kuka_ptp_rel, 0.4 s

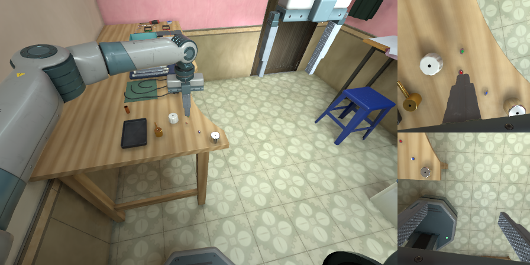R joints 128 48 -105 105 -62 97 -125, 535 -285 1102, 0 0 -100, 0 -100 0, 128. L joints 94 9 -97 73 95 -84 64, 679 -16 850, 0 0 -100, 0 -100 0, 0. Torso joints 603. Camera 134 -10 1327, 66 -7 -74, -10 -99 0

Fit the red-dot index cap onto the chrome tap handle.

L: PTP_REL {A1 -1.23, A2 -0.14, A3 -0.42, A4 -0.45, A5 -0.92, A6 0.90, A7 -0.23}
L: GRIP(0.1)
